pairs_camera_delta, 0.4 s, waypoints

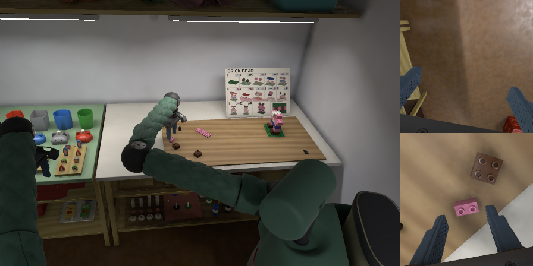R -153 6 1720, -5 81 58, -43 51 -75, 49. L -516 167 998, -5 81 58, -18 56 -81, 110. Base. Camera 1071, 6 -81 -58

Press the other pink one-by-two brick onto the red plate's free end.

R: position x=-1 y=+5 z=+4 rotation rx=+0.0 ry=-0.1 rz=-0.1 | L: position x=+0 y=+0 z=+0 | base forward=+0 left=+0 turn_left=+0.0
